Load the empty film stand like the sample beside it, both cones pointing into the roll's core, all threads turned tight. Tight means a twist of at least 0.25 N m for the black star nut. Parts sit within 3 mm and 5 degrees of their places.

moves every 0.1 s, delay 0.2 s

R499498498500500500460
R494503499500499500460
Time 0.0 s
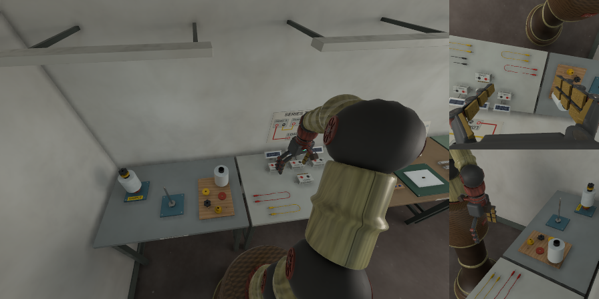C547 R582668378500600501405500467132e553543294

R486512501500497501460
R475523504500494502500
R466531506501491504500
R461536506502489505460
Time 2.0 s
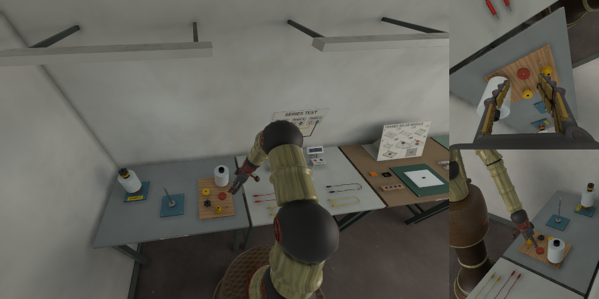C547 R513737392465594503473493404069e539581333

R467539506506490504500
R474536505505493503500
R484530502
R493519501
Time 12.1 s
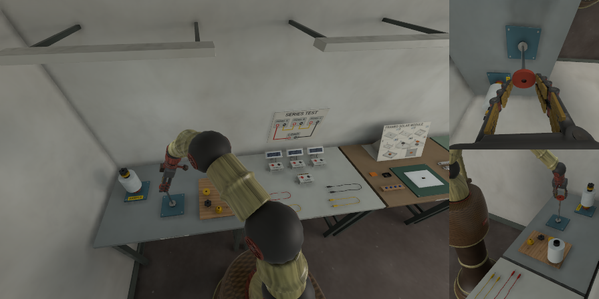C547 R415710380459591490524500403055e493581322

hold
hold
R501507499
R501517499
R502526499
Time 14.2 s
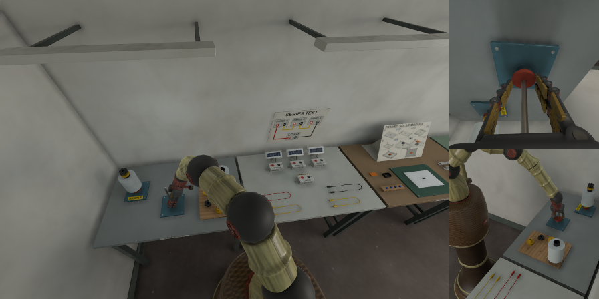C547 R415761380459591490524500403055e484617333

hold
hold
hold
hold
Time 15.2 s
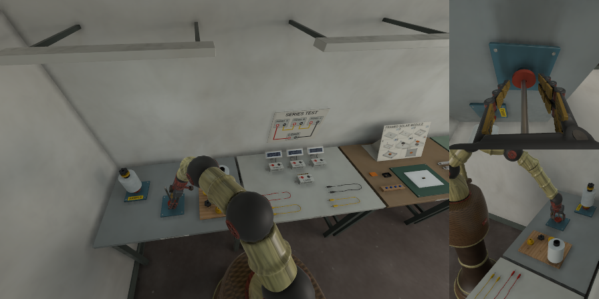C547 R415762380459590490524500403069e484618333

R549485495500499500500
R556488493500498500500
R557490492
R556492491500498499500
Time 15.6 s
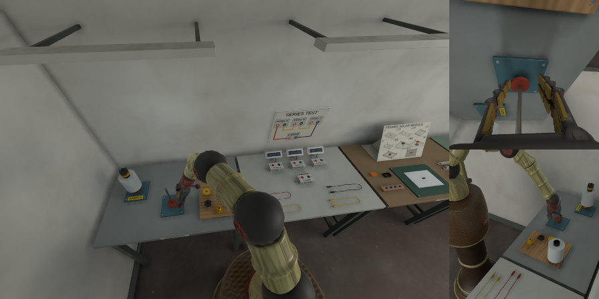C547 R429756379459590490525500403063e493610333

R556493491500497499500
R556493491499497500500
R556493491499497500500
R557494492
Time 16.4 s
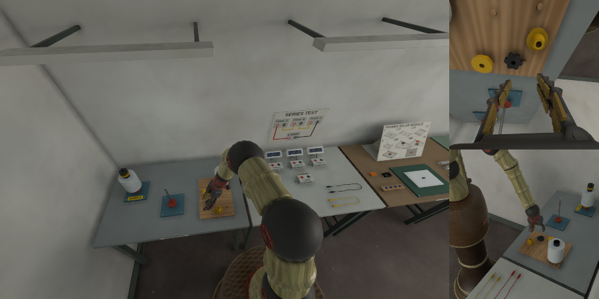C547 R477751372459590488531501405062e522597331

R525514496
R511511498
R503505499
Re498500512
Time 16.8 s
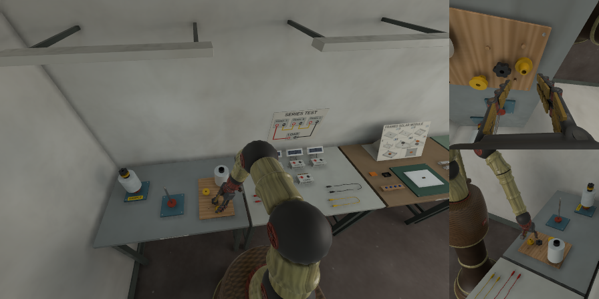C547 R490755370459590487532501405062e527599332

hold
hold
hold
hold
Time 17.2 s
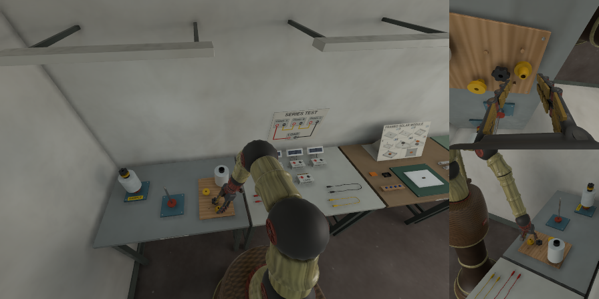C547 R492756370460591487532501405062e528600333

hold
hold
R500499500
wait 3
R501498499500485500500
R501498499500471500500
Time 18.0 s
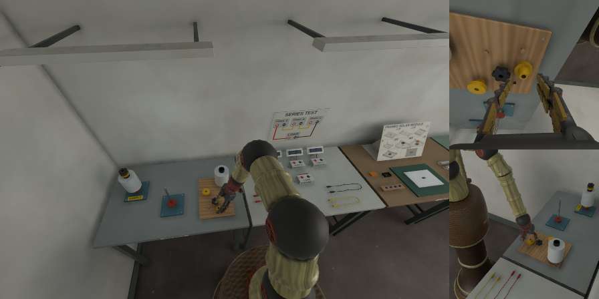C547 R491757370460591487532500405062e527600334

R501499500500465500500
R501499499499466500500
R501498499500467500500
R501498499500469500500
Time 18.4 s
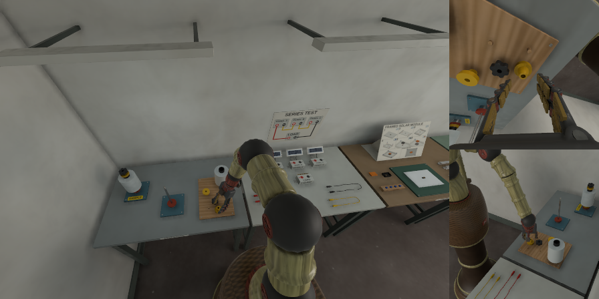C547 R491757370467591475561500421062e525603337

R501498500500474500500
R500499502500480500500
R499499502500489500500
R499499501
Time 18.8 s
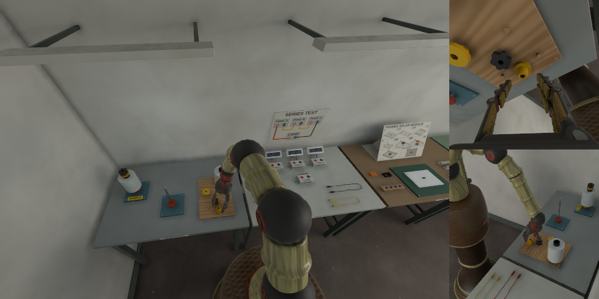C547 R492757370481591462589500455062e519606340

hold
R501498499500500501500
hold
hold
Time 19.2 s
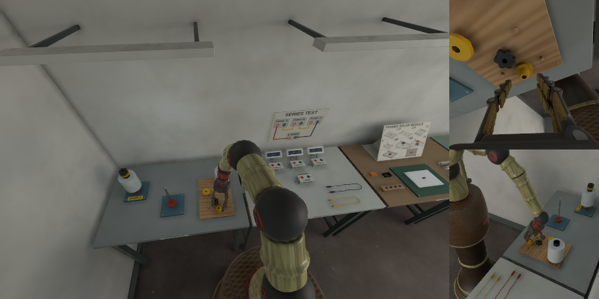C547 R491757371485591460593500464062e518607341

R501508499
R501516498
R501521497
R500518499501500500477
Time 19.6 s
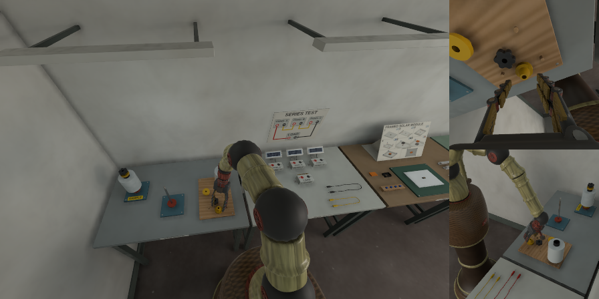C547 R491758371484591461593501464062e518608341

R501511499
R501503499
R501499499500500500500
hold
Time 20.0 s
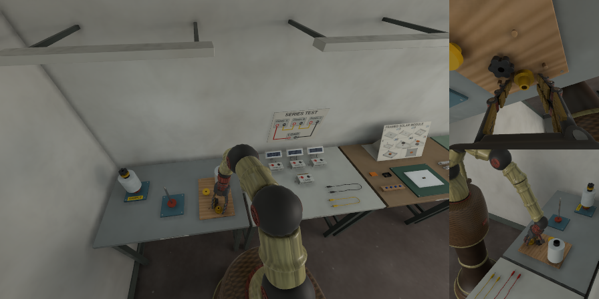C547 R491766370485591460593500464062e517614343

hold
hold
hold
hold
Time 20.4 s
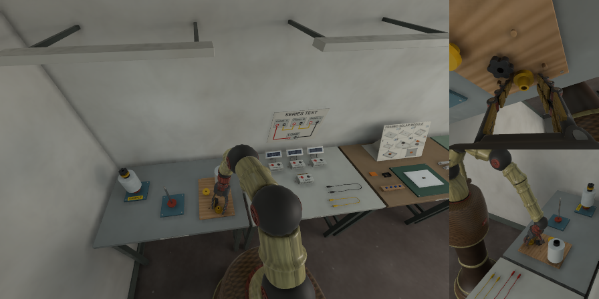C547 R491766370485591460593500464062e517615343

hold
hold
R501487499
R500474500
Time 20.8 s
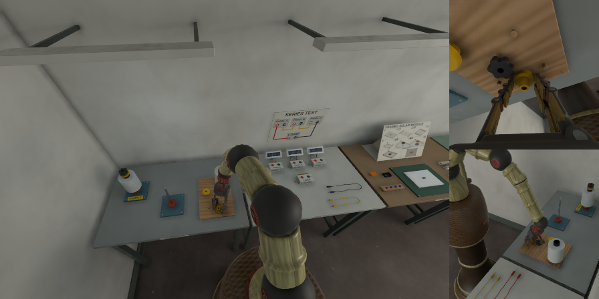C547 R491766370485591460593500464049e517615343

R495460501
R488454501500501500500
R478452502500502500500
R470455503499502500500
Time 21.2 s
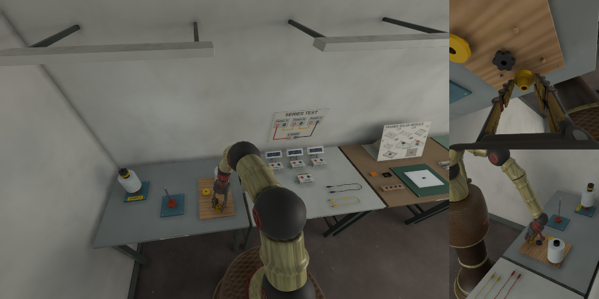C547 R490757370485591461593500464048e517607340

R465459504499502500500
R463461504499503500500
R462462504499503501500
R461462504500503501500
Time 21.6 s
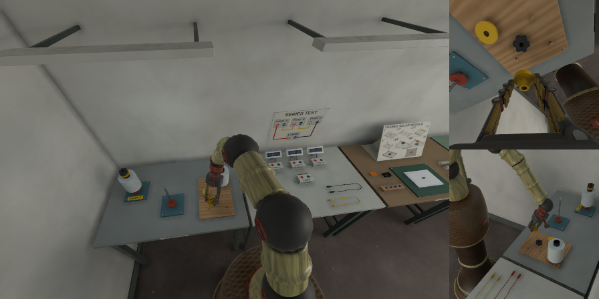C547 R478739372484591462592500462048e513595335

R461464504500504501500
R459465504500504500500
R458467504499504500500
R457468506500503501500
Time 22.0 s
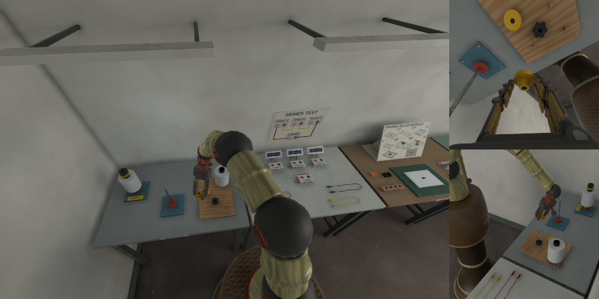C547 R462723374482591462590500457048e507588330

R457470505500503501500
R456472505500503501500
R457475504500503501500
R460478504500503501500
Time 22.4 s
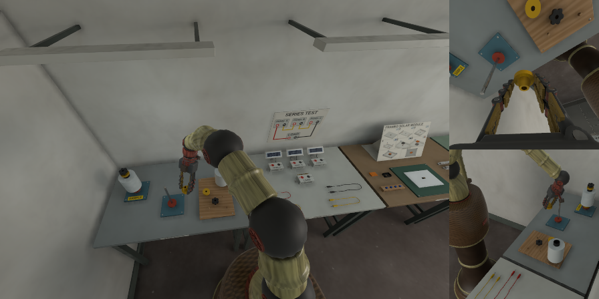C547 R443711376481591463588500453048e500585328

R464481504
R468483503500502501500
R473486503
R478489502
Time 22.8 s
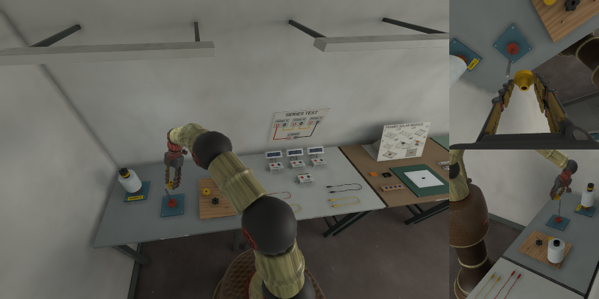C547 R426702378479591463586500450048e493587328

R484494501
R489499500
R495501499
R500501500
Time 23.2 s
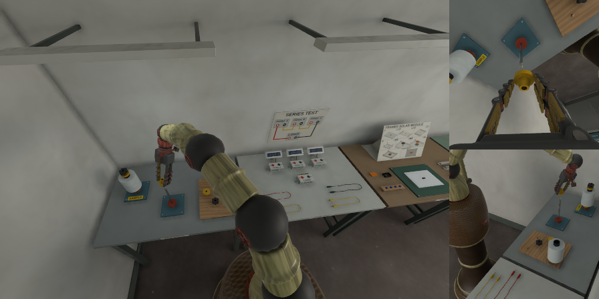C547 R415698379478591464586500449048e488590328

hold
hold
hold
hold
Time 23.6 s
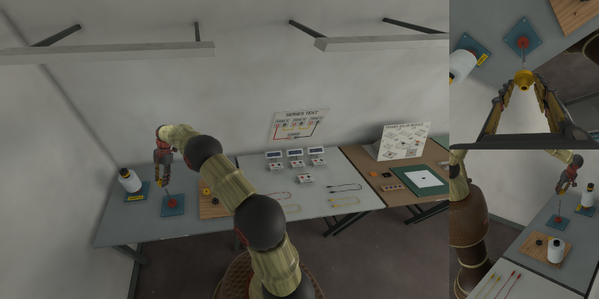C547 R414699380478591464586500449048e487591329

hold
hold
R502497499
hold
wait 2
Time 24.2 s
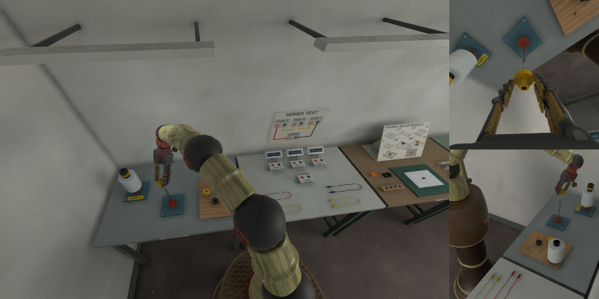C547 R414699380478591464586500449048e488590329

R503503499
R503508499
R503512499
R502512499
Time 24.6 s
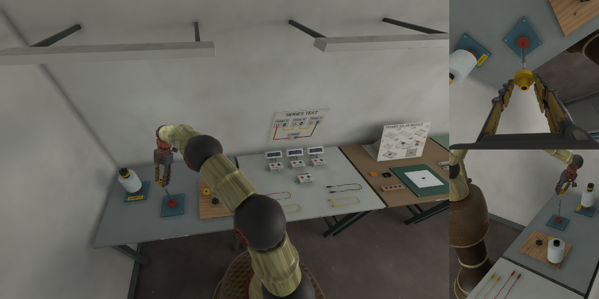C547 R414701380478591464586500449048e487591329

R502511499
R502509499
R502504499
R502501499
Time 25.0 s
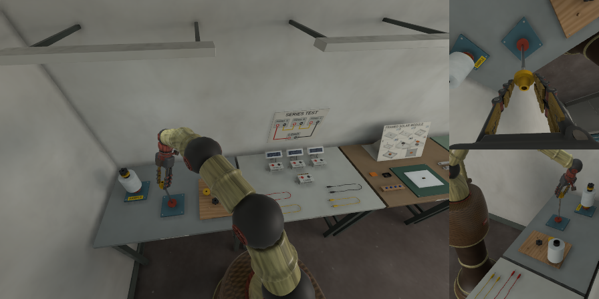C547 R415706380478591464586500449048e487594330

hold
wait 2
R501498499
R501500499
R501501499
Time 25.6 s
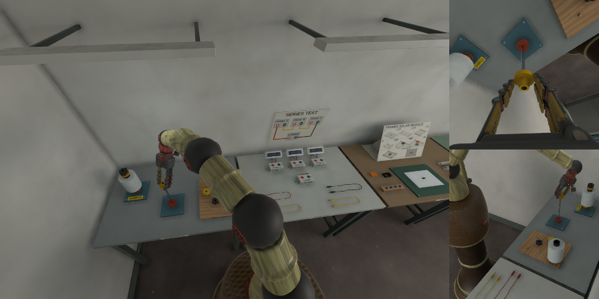C547 R415707380478591464586500449048e487595330

R501502499
R501502499
R502503499
R502502499
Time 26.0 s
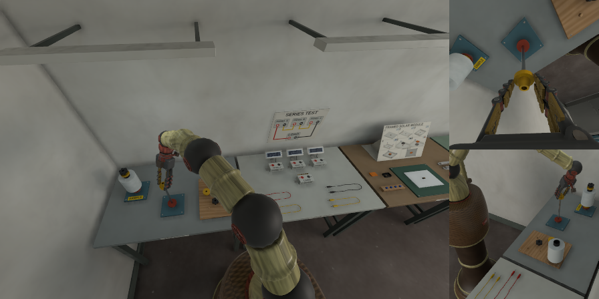C547 R414708380478591464586500449048e486595330

R502502499
R502501499
hold
hold
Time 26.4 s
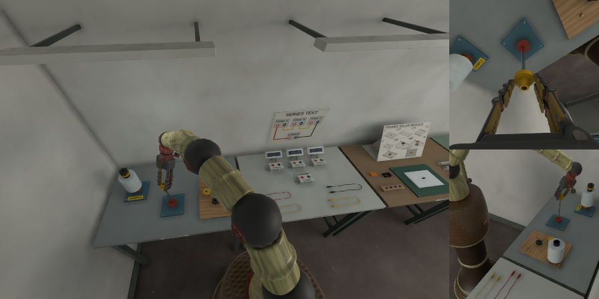C547 R414710380478591464586500449048e486596331

hold
R501505499
R501514499
R501524499
R502529499
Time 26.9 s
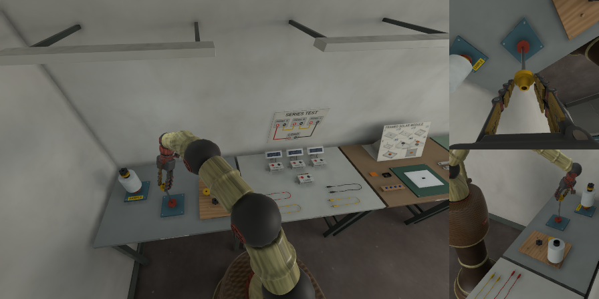C547 R414712380478591464586500449048e486597331

R502533498
R502531499
R502530499
R502531498
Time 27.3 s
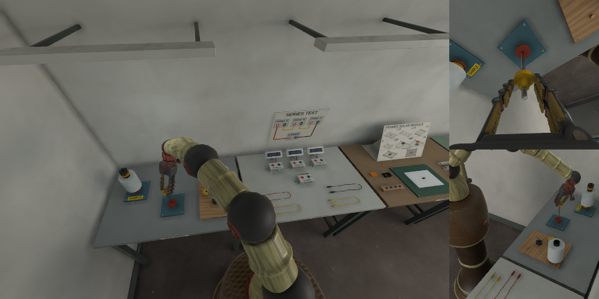C547 R414727380478590463586500449048e484607334

R502531499
R502531498
R502531498
R502531498
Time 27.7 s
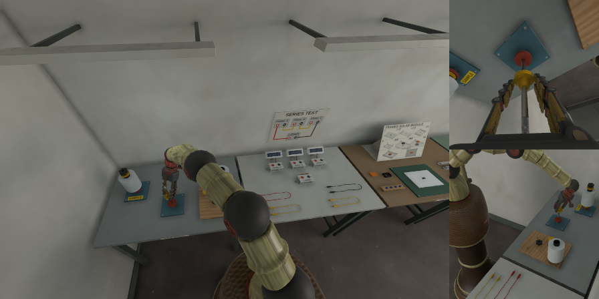C547 R414739380478590463586500449048e482614336

R502529498
R502527498
R502520498
R502514498500500500514
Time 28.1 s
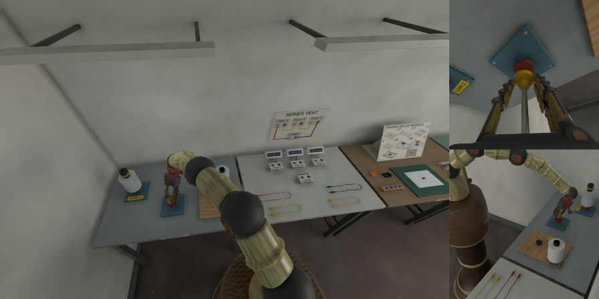C547 R415753379478591464586500449048e481624338

R502506498
R502502498
hold
hold
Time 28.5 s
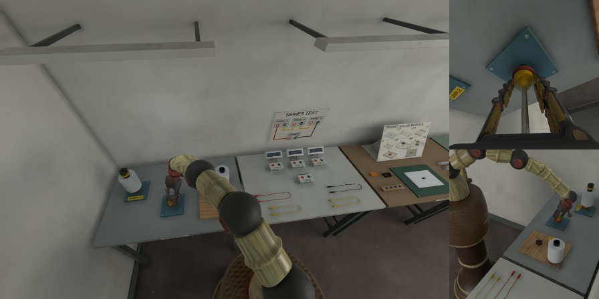C547 R415759379478591464586500448049e480630338

R501497500
hold
hold
R505488506
R511478513501500500493
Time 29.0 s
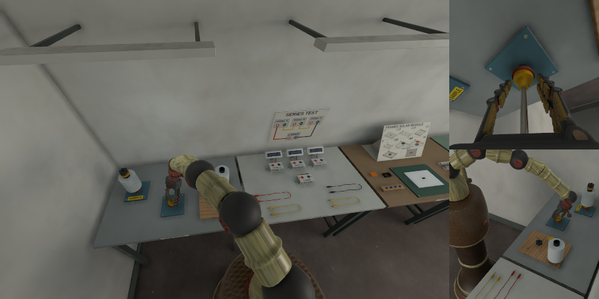C547 R415759379478591463586500449063e480630339

R521468521502500499500
R531466524503500498500
R537465527505500497500
R541469525506500496500
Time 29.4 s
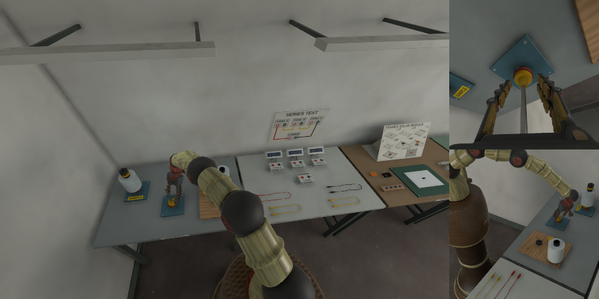C547 R419752384479591465586500448063e483625340

R544472524507500495500
R546475523507500495500
R548477523507500495500
R550479522507500495500
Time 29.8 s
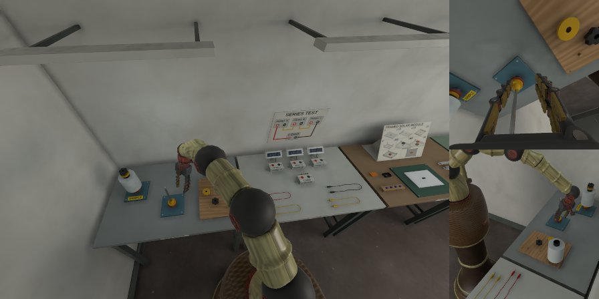C547 R435739395483595473586501448056e491612341

R551479522508500495500
R551480520508500494500
R550481520508500494500
R550481521507500495500
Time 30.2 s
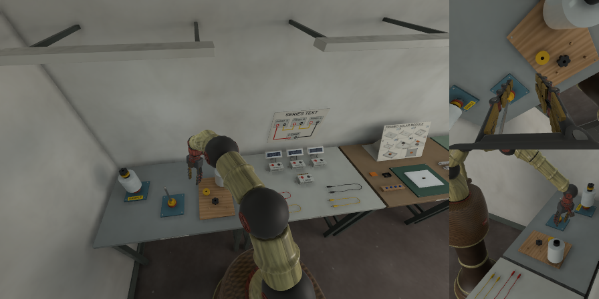C547 R455731405489598483585501448056e501601340

R551482521507499495500
R551484521506499495500
R550486521505500496500
R547490520504500497500
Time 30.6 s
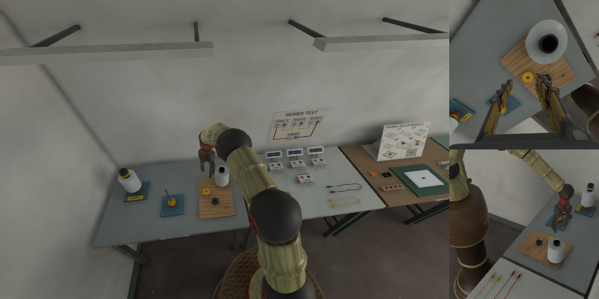C547 R478723415496600495586501448056e512591339

R536500514503500498500
R523508509
R511508503
R503503500
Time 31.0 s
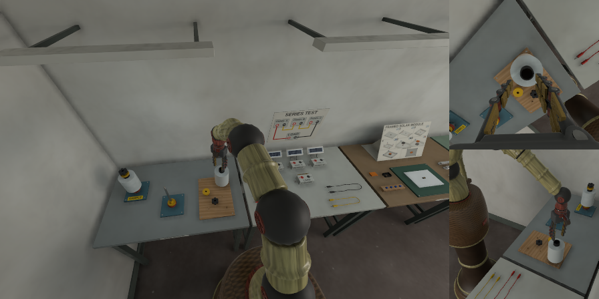C547 R493721422499600499586500448056e517590340

R500500499
hold
hold
R501498499
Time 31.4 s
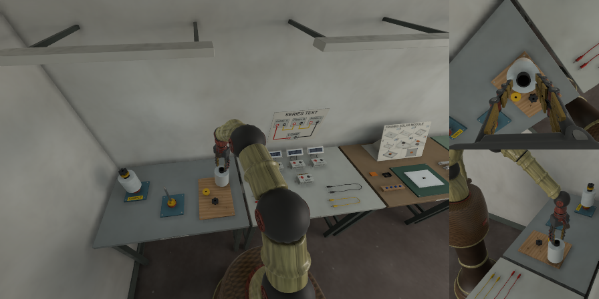C547 R496723423500600500586500448056e519592341

R501499499
R500506499
R499513499
R499517498
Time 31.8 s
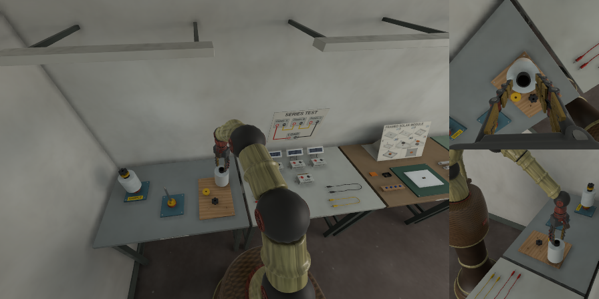C547 R496724423500600500586500448056e518592341

R500515499501500500473
R501509499
R501502499
hold
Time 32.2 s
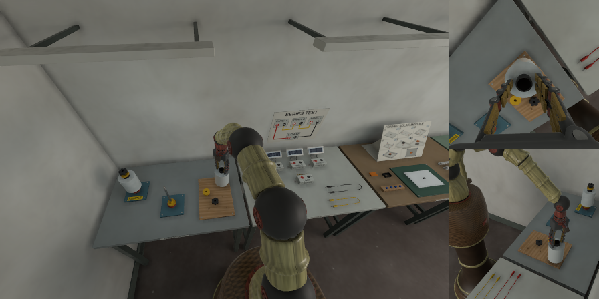C547 R496731423500600500586500448056e518596343

hold
hold
hold
hold
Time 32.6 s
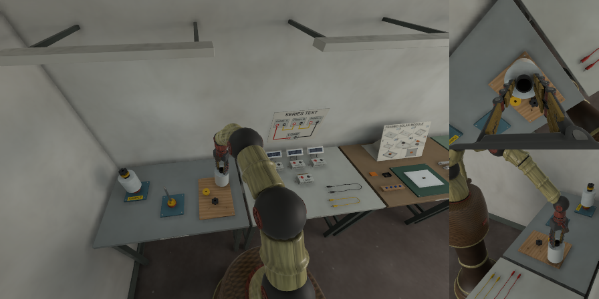C547 R496731423500600500586500448042e518596343

hold
hold
R501486499
R501472499
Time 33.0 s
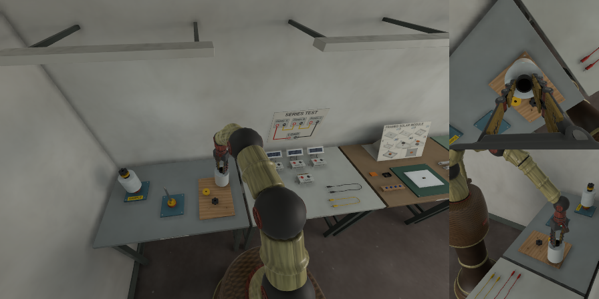C547 R496731423500600500586500448039e518596343

R499454500
R497442497
R489440494
R481444490
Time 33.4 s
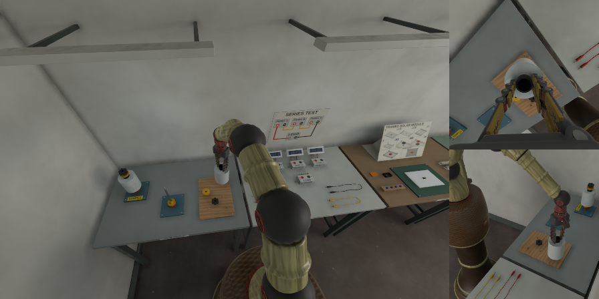C547 R496720422500600500586500448038e519590339

R473453485
R467458483
R462463480
R460467478
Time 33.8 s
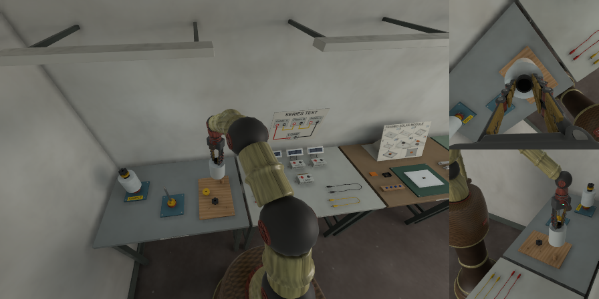C547 R487700418500600500586500448038e517578332

R459471477
R459473476
R458475477
R457476476
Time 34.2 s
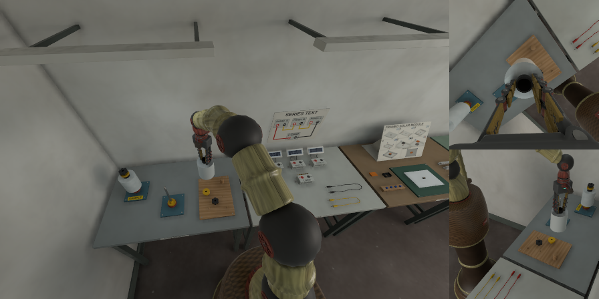C547 R470688409500600500586500448038e511571324

R457478476
R457479475
R457480475
R457480476
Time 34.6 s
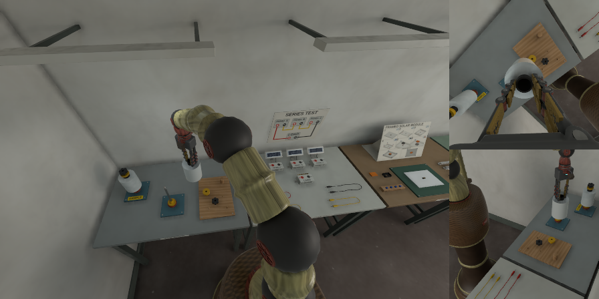C547 R449679397500600500586500448038e502567316

R458481476
R459482477
R462483478
R467484481
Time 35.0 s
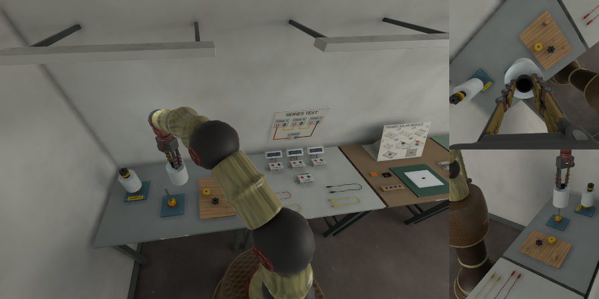C547 R433674389500600500586500448038e497567313

R473486483
R477489486
R483494489
R489498493
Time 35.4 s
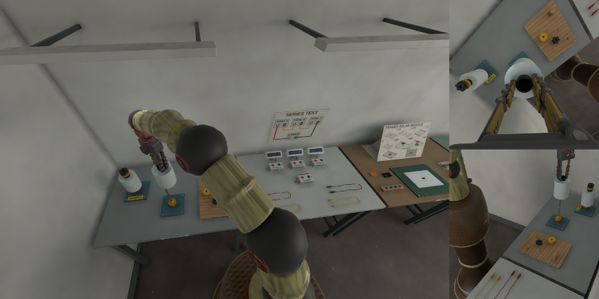C547 R418669381500600500586500448038e490567310

R496500496
hold
hold
R502495499
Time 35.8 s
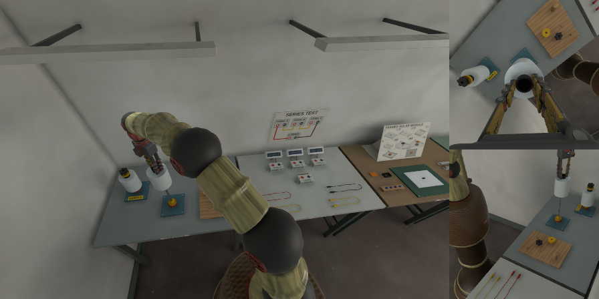C547 R414670379500600500586500448038e488568309

hold
hold
R502505499
R502516499
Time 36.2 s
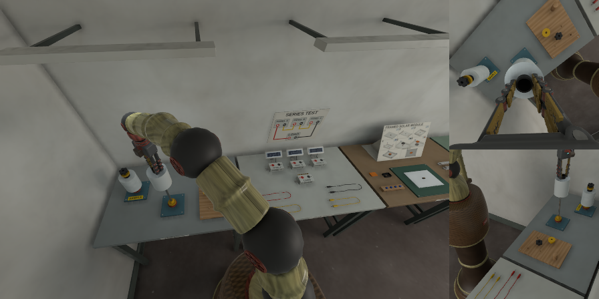C547 R414670379500600500586500448038e488568309

R503529499
R502536500
R502542499
R502543498
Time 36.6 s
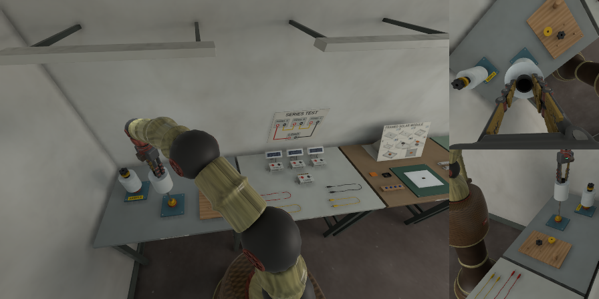C547 R414680379499600500586501448038e486571311

R502541498
R503542498
R502540499
R502538499
